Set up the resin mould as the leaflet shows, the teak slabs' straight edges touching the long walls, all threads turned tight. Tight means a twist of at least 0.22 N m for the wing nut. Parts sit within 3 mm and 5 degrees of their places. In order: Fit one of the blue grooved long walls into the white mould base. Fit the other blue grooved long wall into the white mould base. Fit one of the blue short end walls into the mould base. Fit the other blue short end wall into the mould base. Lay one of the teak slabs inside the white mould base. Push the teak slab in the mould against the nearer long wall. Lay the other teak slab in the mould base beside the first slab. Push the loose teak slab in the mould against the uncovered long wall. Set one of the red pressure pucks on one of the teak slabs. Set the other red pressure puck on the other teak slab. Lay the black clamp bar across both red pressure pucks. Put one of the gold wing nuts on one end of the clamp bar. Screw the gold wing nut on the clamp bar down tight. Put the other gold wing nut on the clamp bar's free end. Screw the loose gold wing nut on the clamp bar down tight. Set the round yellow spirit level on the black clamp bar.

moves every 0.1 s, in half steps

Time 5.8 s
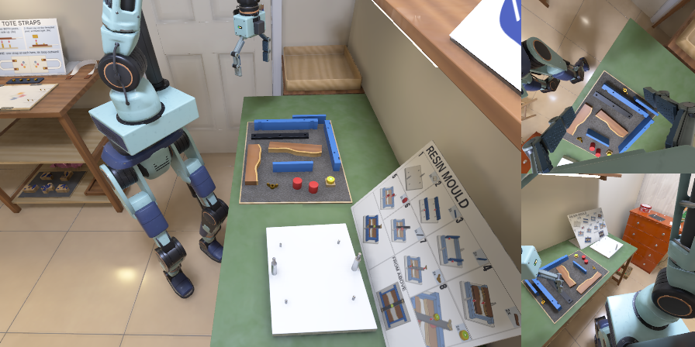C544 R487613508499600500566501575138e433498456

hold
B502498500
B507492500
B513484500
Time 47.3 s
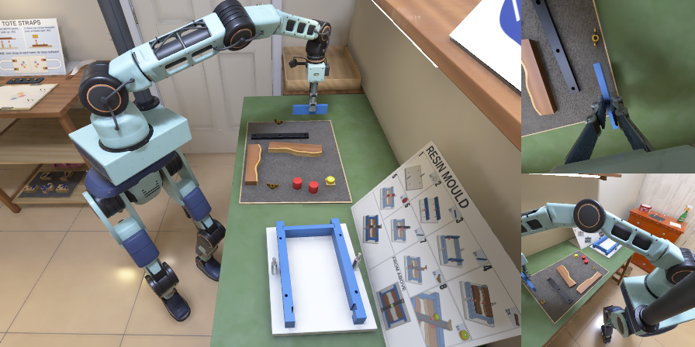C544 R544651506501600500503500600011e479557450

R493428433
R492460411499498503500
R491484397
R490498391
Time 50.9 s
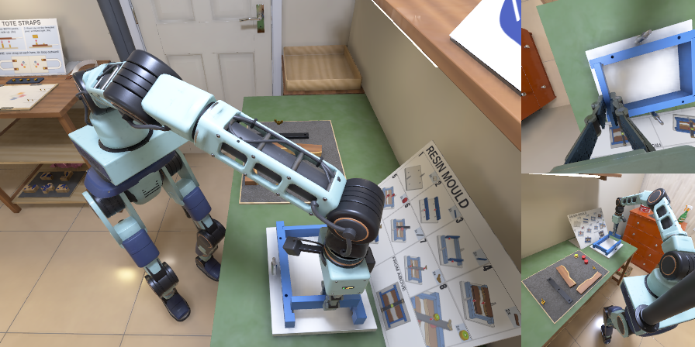C544 R528648313499600500497500600011e454552352

R501508502
hold
R500502500
hold
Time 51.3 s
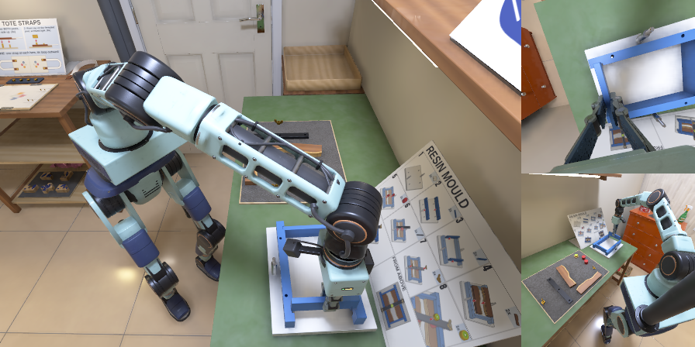C544 R528650313500600500497500600011e454552352

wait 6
R500500500
R501502502502500499500
R503506501
R502506499
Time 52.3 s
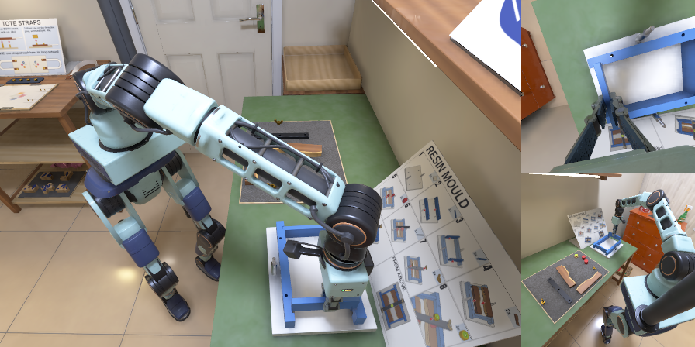C544 R528651313500600501497499600011e454553352

R503506501500502500500
R501508502
R500510500
R500510500
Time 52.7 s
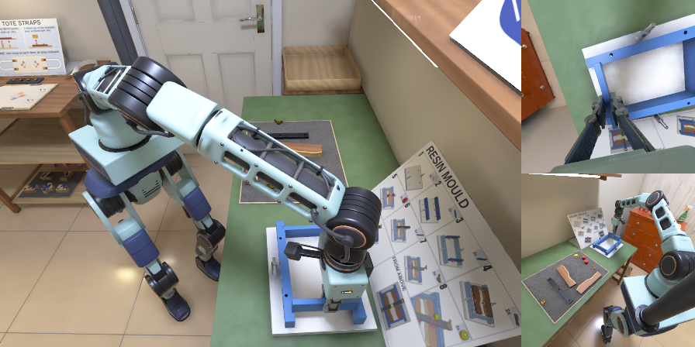C544 R528652313500600500498500600011e455554352

R500510500
R500512500
R500510500
R500508500
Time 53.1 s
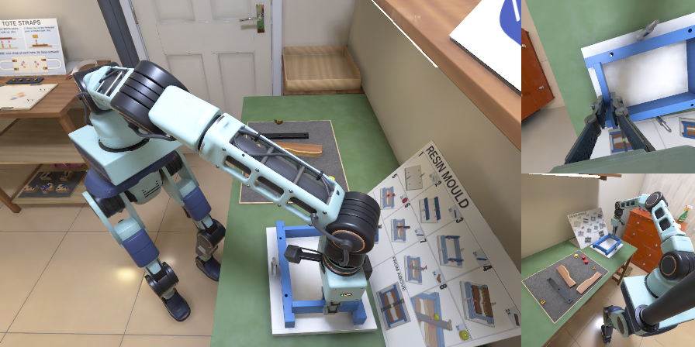C544 R528655313500600500498500600011e455555352

R500510500
R500510500
R500510500
R500510500
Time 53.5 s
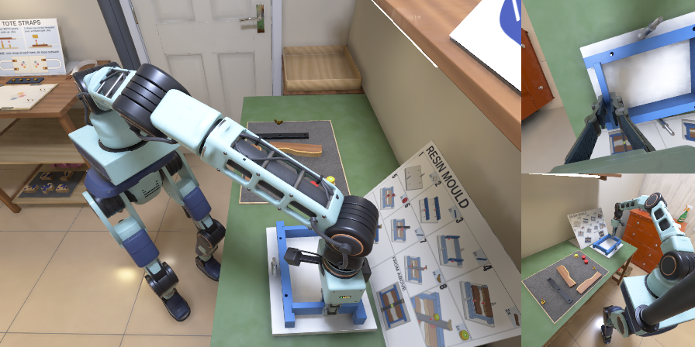C544 R528657313500600500498500600011e455556352

R500510500
R500510500
R500510500
R500510500
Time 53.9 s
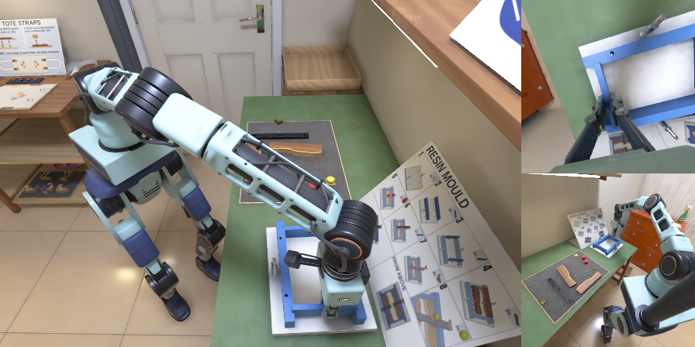C544 R528659313500600500498500600011e456558351

R500508500
R500510500
R500510500
R500510500
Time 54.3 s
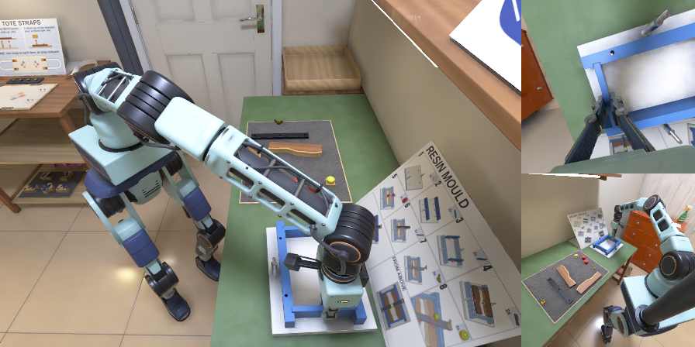C544 R528661313500600500498500600011e456559351

R500506500
R500504500
hold
hold
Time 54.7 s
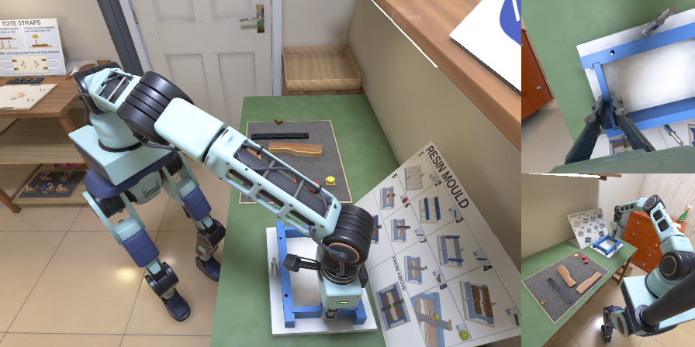C544 R528662313501600500498500600011e456559351

R500502500501500502513
hold
hold
hold
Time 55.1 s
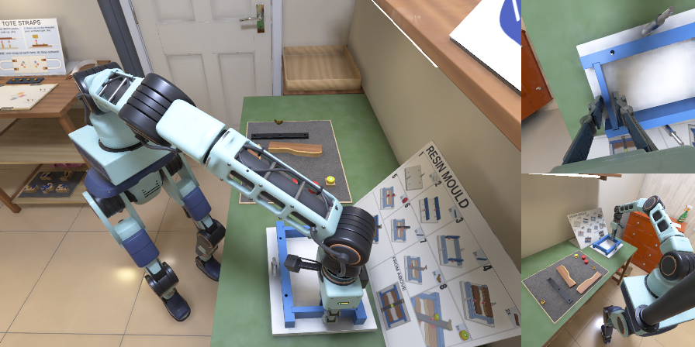C544 R528662313500600501498499600024e456560351

R500486500
R500462500
R496436514500496500540
R489420534500490500540
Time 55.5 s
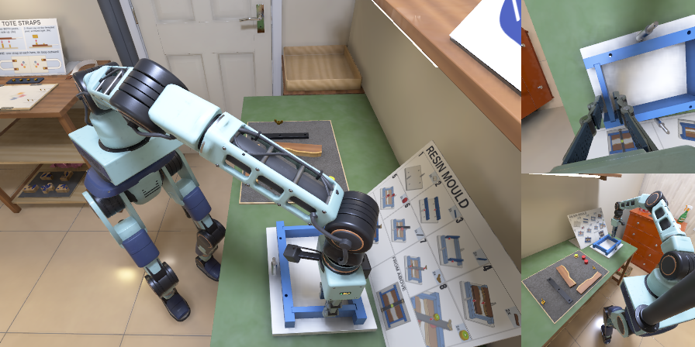C544 R528653315500600501496499600029e455554352

R481430561500480500540
R474460585500472500537
R469488600500470500500e465430519
R468498607501468502500e470442519
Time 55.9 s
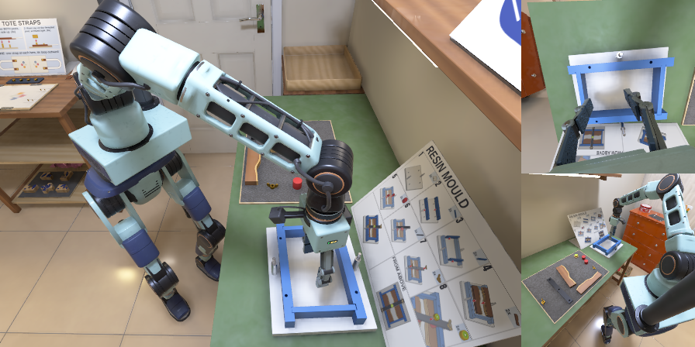C544 R522645334501600500476500597071e447536356

R467500605501466502500
R470500606501466502500
R468500607501466502500
R469500604503468501500
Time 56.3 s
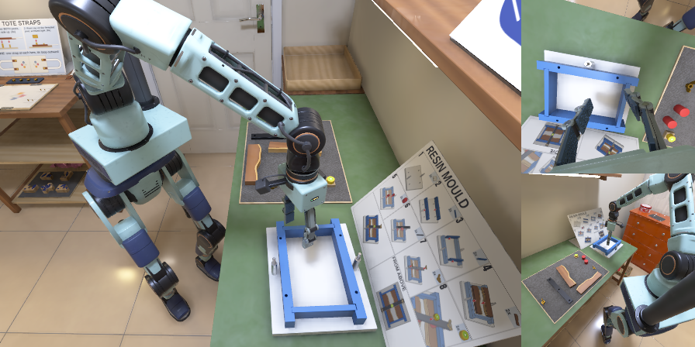C544 R515645357500600499452501588071e443525363

R468500607503468501500
R468500607501468502500
R470500606501466502500
R468502607501466502500e497480527
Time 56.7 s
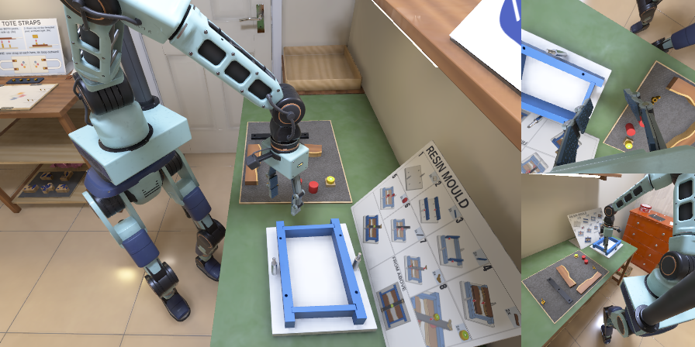C544 R508645380500600499432501573071e442518370

R468500607501466502500
R468500607503468501500
R469500609503468501500
R470500606501468502500
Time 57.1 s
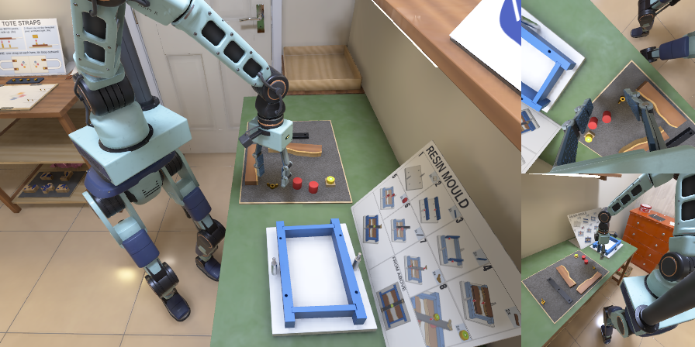C544 R500645403500600500416500554071e442513378

R469500604501466502500
R466500608501466502500
R466500608502468499500
R470500606502468499500
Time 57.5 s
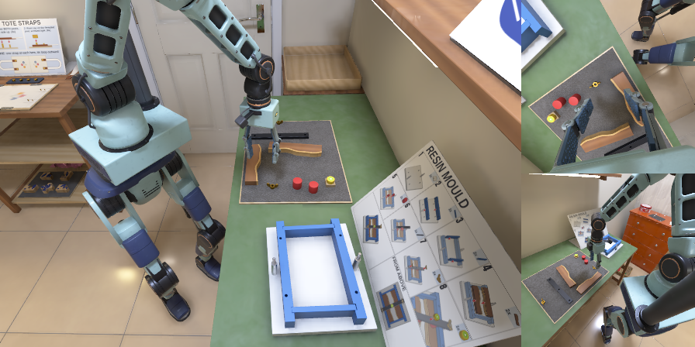C544 R493645426501600499405501532071e446511388

R469502604501466502500e527504536
R467504610501466502500e532508537
R471518596501470502500
R476546580500476500500
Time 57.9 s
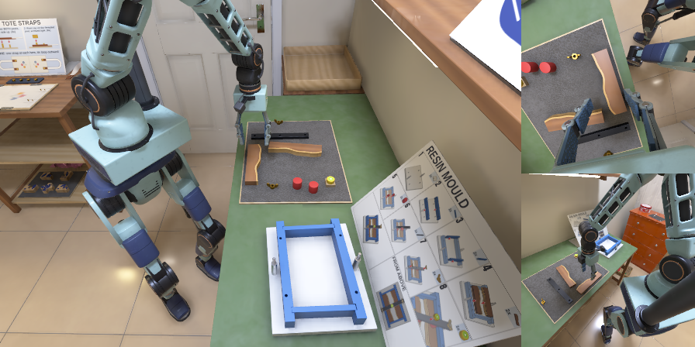C544 R487648448500600499400500508071e453512397

R485558552502484499500
R493552524
R497534504
R499518498
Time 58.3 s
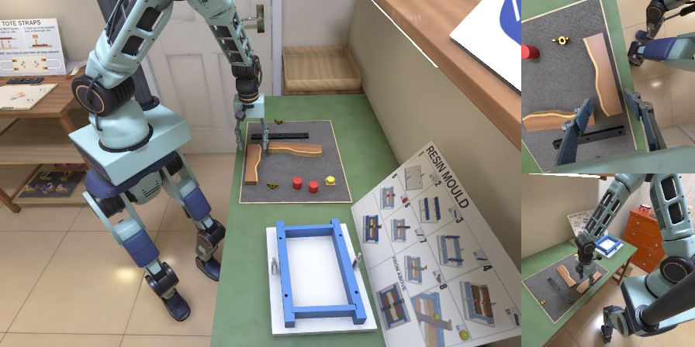C544 R485658453500600500400500503071e461518404

R500506500
hold
hold
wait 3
R502514499
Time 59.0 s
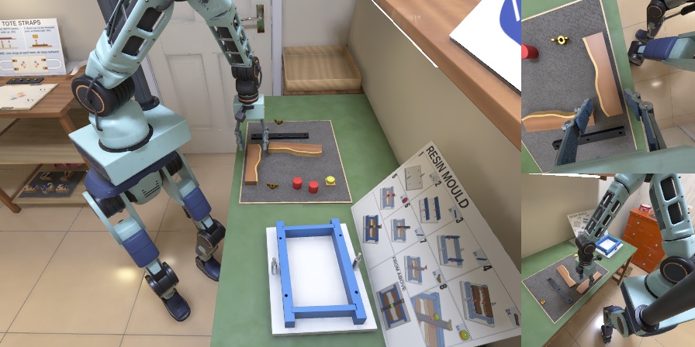C544 R485658453500600500400500503071e462518404

R503528498
R502536499
R500536500
R500528500500500500500
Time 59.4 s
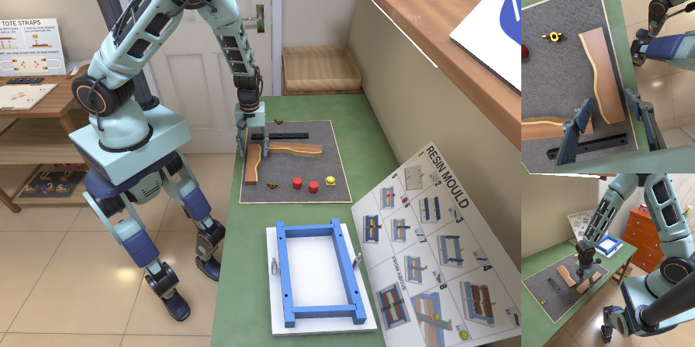C544 R485666452500600500400500503071e466522406

R501516502
R502506499
R500502500
hold
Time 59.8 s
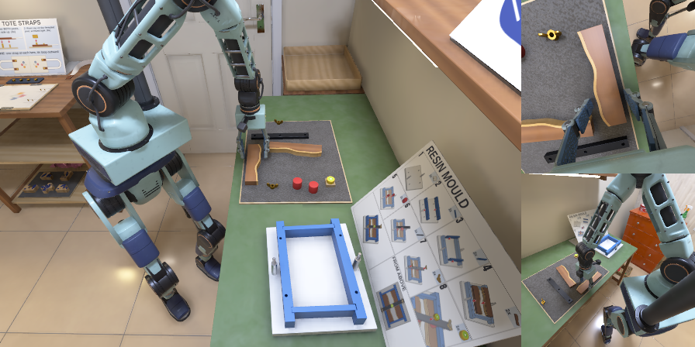C544 R486667453500600500400500503071e467524407

R500500500500500500469
hold
hold
hold
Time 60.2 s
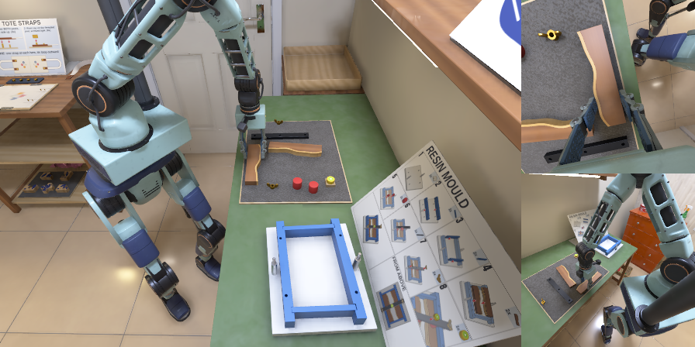C544 R486667453500600500400500503050e467524407

hold
hold
hold
hold
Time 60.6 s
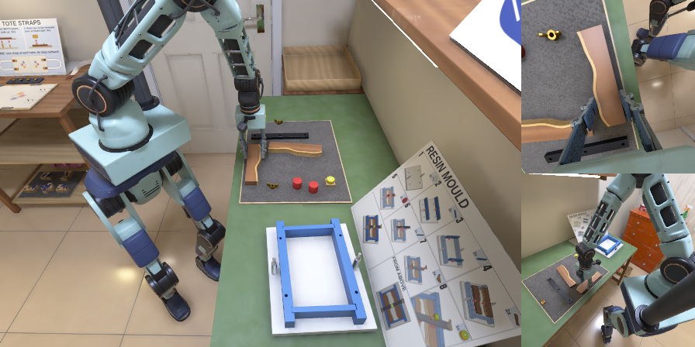C544 R486667453500600500400500503049e467524407

R500476500
R500450500
R500422496
R502410487
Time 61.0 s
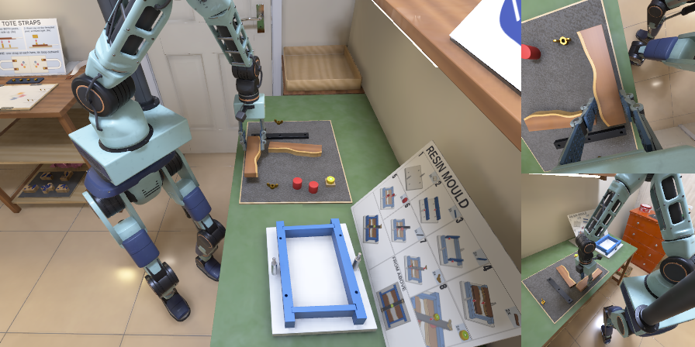C544 R486655452501600500400501503049e461518404

R512414464e441460448
R521430438e445472439
R528456415501498502500e453486437
R532482405e467500441
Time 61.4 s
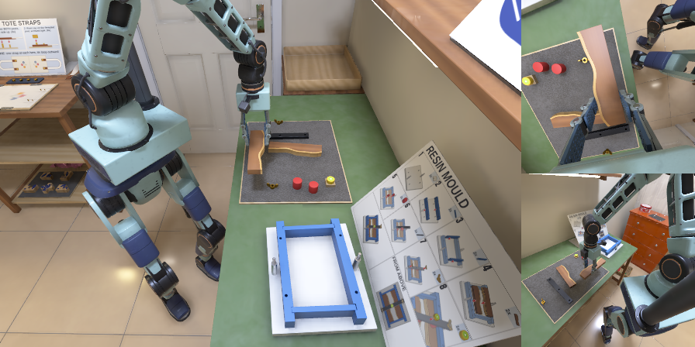C544 R490642438500600501400500502049e449511392

R533496399498498501500e478508444
R534500396
R534500396
R534500396
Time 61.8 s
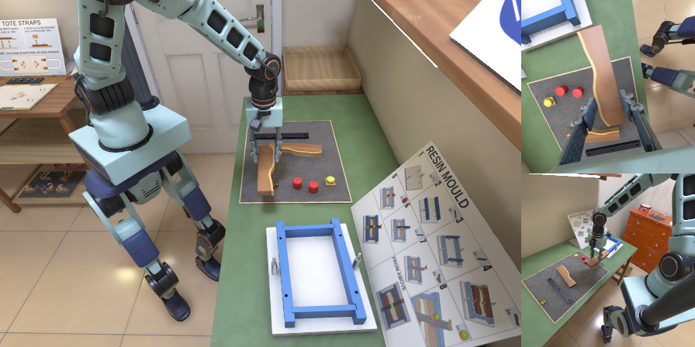C544 R498642416500600501400500501049e444513379

R533500399497498499500
R531498400
R531498400
R531500400500498500500
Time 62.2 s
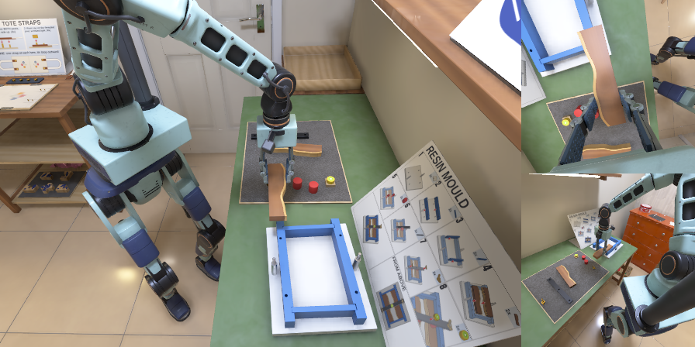C544 R505642394500600501400500500049e440517370

R533500399e491532455
R535500398e492534456
R533500399497498499500e496532463
R532500402e500532468
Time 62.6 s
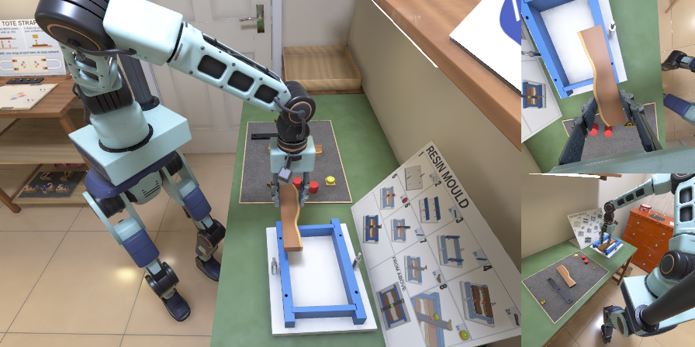C544 R513642372499600501400499498049e439525360

R532498402e501534470
R531502400
R527516409497498499500
R524532427
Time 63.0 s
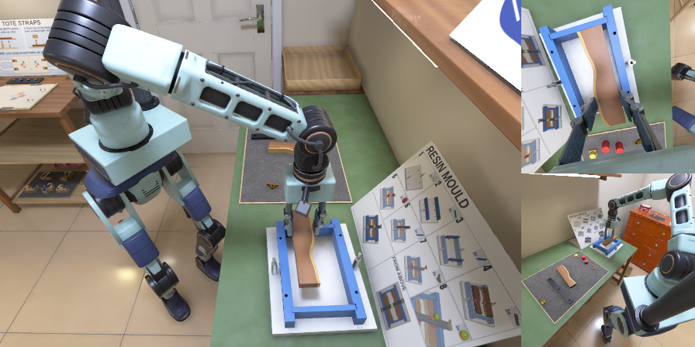C544 R519644352499600501400499497049e440534353

R516538459
R507536484
R502522499
R499508503
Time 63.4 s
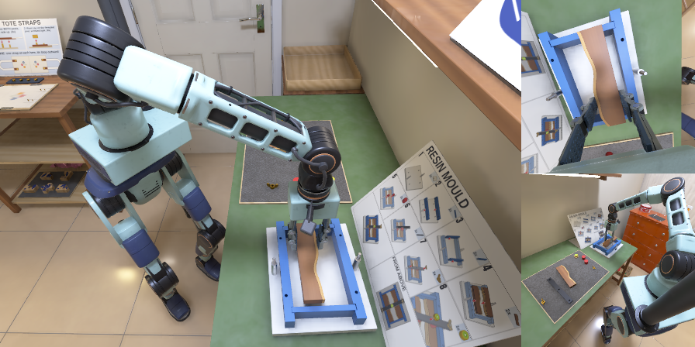C544 R521650348500600500400500497049e443539351

hold
R500500500
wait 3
R501502502
R500506500
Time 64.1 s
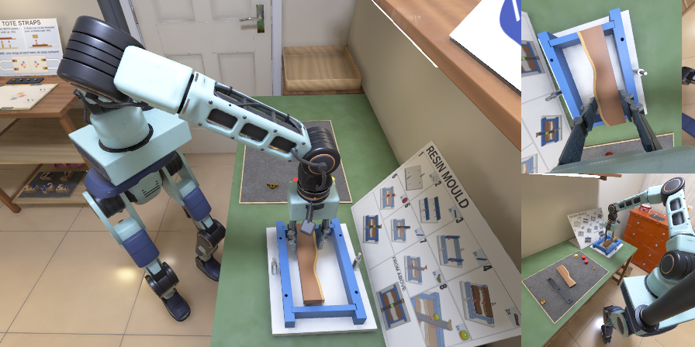C544 R521651348500600500400500497049e443539351

R500508500502500499500
R500506500
R498506501
R498508501
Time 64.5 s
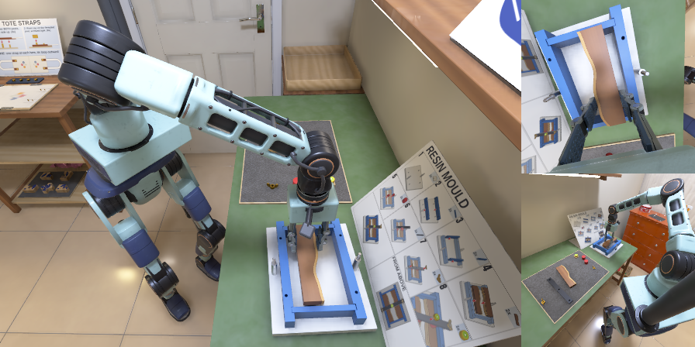C544 R521652348500600501400501497049e443540350

R500510500
R500510500
R500510500
R500510500
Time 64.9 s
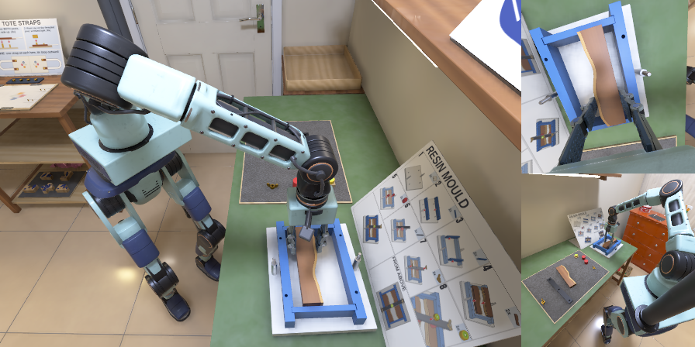C544 R521655348500600501400500497049e444542350

R500510500
R500510500
R500510500
R499510498
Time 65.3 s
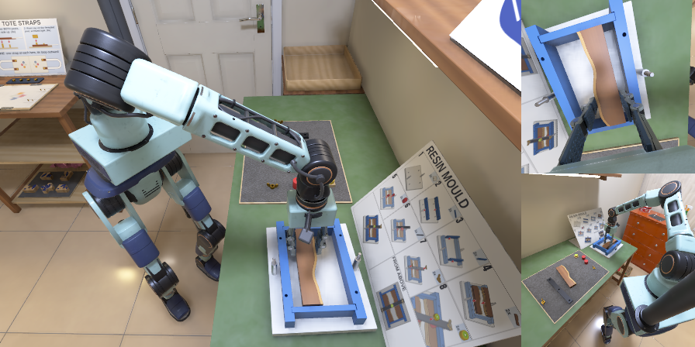C544 R521657349500600501400500497049e444543350

R499510498
R500508500
R500508500
R500510500
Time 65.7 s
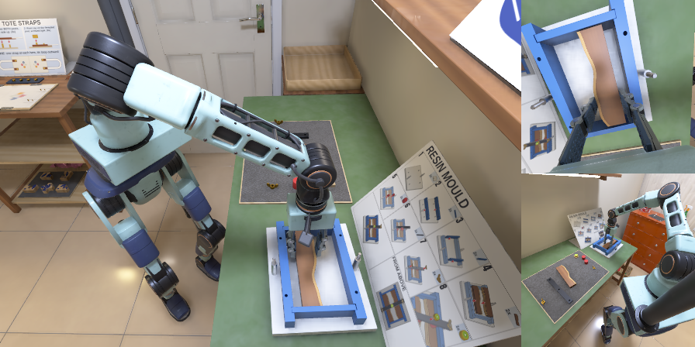C544 R521660348500600501400500497049e445544350

R500510500
R500510500
R500510500
R500510500
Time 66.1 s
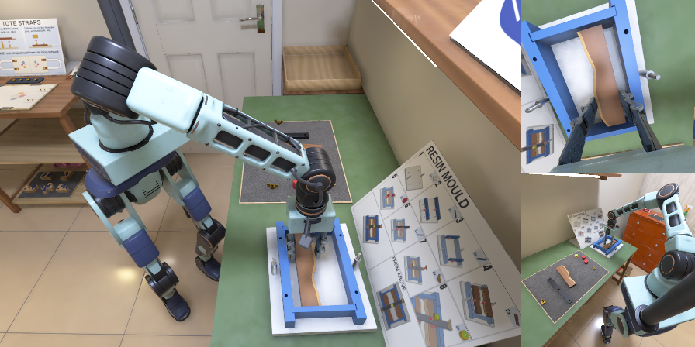C544 R521662348500600501400500497049e446545349

R500510500
R500510500
R500506500
R500500500
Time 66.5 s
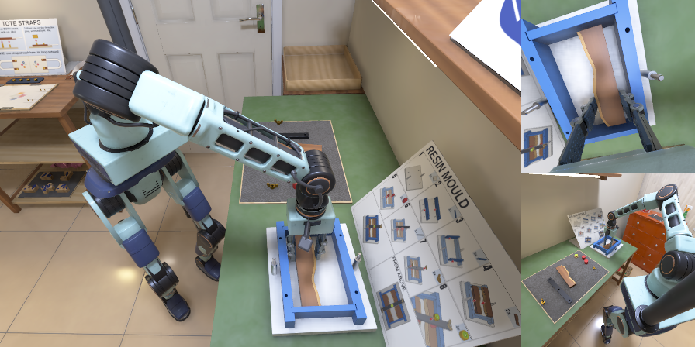C544 R521663348501600501400501497049e446546349

hold
hold
hold
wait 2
R498500501500498500510
